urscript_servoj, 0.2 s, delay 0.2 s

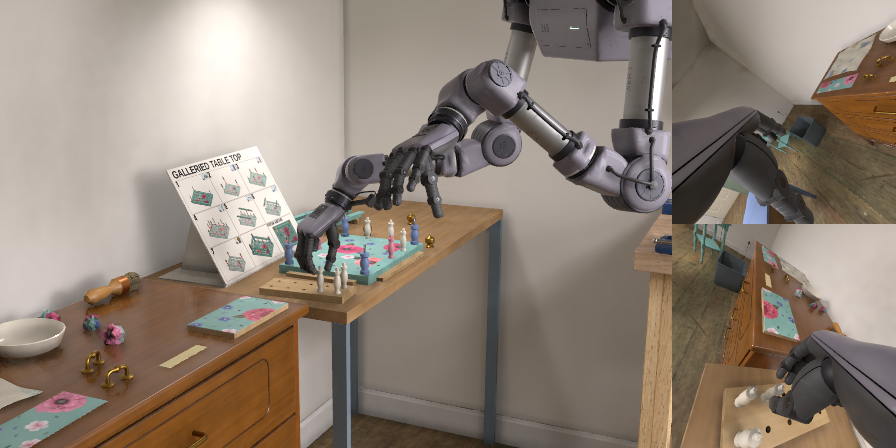R joints 7 1 80 17 -53 -26, 508 -242 73, 0 0 -100, 94 35 0, 24, tips 15 27 124, 22 66 125, 5 66 125, -11 40 66, -27 38 59. L joints 0 8 130 155 87 -164, 466 288 316, 12 34 -93, -88 -40 -26, 96, tips 15 12 123, 26 -105 124, 5 -106 125, -16 -106 122, -40 -102 103. Torso joints 667. Base. Camera 866 1571 604, -21 -95 -23, -98 22 -1
servoj([0.1168, 0.0233, 1.4001, 0.2957, -0.9214, -0.4544]) # right
rq_move(191) # right
set_thumb([0.015, 0.027, 0.124]) # right
set_index([0.022, 0.066, 0.125]) # right
set_middle([0.005, 0.066, 0.125]) # right
set_ring([-0.011, 0.040, 0.066]) # right
set_little([-0.027, 0.038, 0.059]) # right
servoj([0.0007, 0.1397, 2.2689, 2.7035, 1.5149, -2.8641]) # left
rq_move(0) # left
set_thumb([0.015, 0.012, 0.123]) # left
set_index([0.026, -0.105, 0.124]) # left
set_middle([0.005, -0.106, 0.125]) # left
set_ring([-0.016, -0.106, 0.122]) # left
set_little([-0.040, -0.102, 0.103]) # left
set_torso([0.667])
set_base([0.000, 0.000, 0.0000])

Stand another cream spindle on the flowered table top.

servoj([0.1225, 0.0184, 1.3702, 0.2862, -0.8988, -0.4603]) # right
set_thumb([0.015, 0.026, 0.124]) # right
set_middle([0.005, 0.067, 0.125]) # right
set_base([0.000, 0.000, -0.0001])
